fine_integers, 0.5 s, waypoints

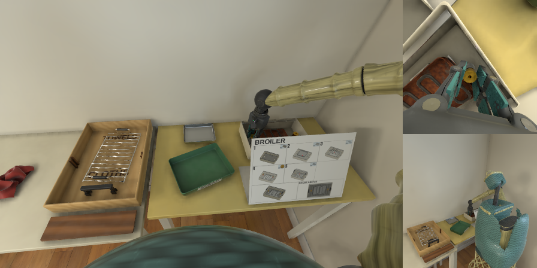R 737 -325 78, -1 0 -100, 81 59 -1, 24. Base. Head -4 47. Camera 130 -6 763, 68 -5 -73, -7 -100 0
73691,-32505,7779,-14234,-27891,110,2448,0,0,0,-683,8206

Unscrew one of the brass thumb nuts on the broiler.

73737,-32428,7744,1368,-31267,-5,2014,-1,0,-1,-679,8225
